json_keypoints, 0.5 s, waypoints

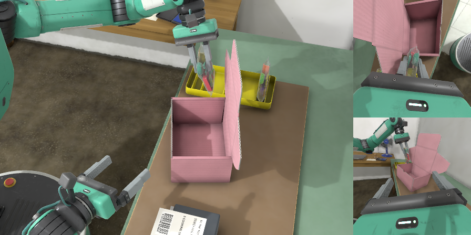R 547 -136 215, 44 90 -7, 86 -39 32, 110. L 666 234 214, 30 -39 -87, -95 -7 -30, 25. Base. Camera 765 -696 1022, -12 67 -74, 98 19 1
{"right": {"points": [494.6, -243.3, 223.3, 490.8, -110.1, 193.7, 602.8, -161.1, 235.7]}, "left": {"points": [629.8, 280.0, 318.9, 644.1, 232.1, 207.5, 687.3, 235.2, 221.0]}, "base": [0.0, 0.0, 0.000]}

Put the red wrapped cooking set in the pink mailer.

{"right": {"points": [494.5, -243.9, 223.2, 490.8, -110.7, 193.6, 602.7, -161.7, 235.7]}, "left": {"points": [639.8, 136.4, 305.5, 678.7, 93.6, 198.9, 709.8, 99.5, 213.6]}}
